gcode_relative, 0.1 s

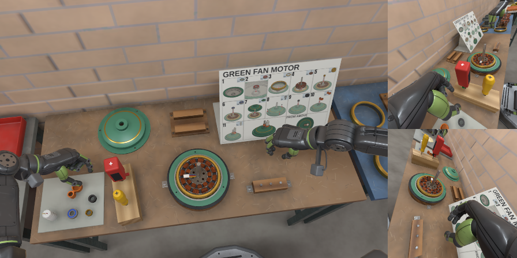R 447 -134 965, -1 -1 -100, 58 82 -1, 24, tips 15 27 125, 24 67 125, 6 66 126, -10 40 66, -21 39 59. L 448 466 972, -28 -29 -91, -78 63 4, 19, tips 15 -23 124, 15 -71 125, 7 -44 74, -10 -40 66, -21 -39 59. Base. Camera 139 171 1799, 45 -6 -89, -13 -99 0

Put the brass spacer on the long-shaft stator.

T1 G91 G1 X0.0 Y0.0 Z0.0 A0.0 B0.0 C0.0 S24.7
T2 G91 G1 X-12.2 Y8.8 Z-18.6 A-0.2 B-0.4 C-1.5 S19.5
